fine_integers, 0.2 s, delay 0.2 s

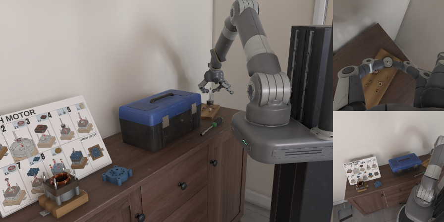R 82 -769 110, 3 -50 -87, -100 -6 0, 20, tips 0 -23 158, 30 125 157, 0 20 160, -30 125 157. Base. Camera 473 915 555, -7 -95 -31, -100 8 -3
8208,-76889,10965,19947,-18729,5310,1997,0,-2293,15819,3034,12452,15697,0,2034,15982,-3034,12461,15697,0,0,0

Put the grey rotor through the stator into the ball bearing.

8224,-77296,10360,19931,-18717,5323,1994,0,-2298,15755,3034,12434,15686,0,2061,15995,-3034,12467,15690,0,0,-1
